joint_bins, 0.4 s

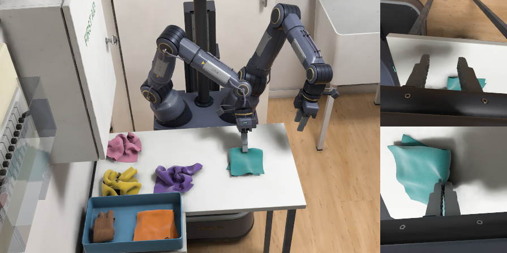R joints -55 42 2 95 -51 53 -3, 423 133 905, 53 0 -85, -85 1 -53, 3. L joints -1 5 -16 90 -6 82 -104, 395 334 989, 0 -21 -98, 100 -1 1, 42. Torso joints 396. Base. Camera 1709 -53 2169, -75 -1 -66, 3 100 -5

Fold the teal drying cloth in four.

127 128 128 129 127 128 130 42 128 128 128 128 128 128 128 97 128 128 128 128
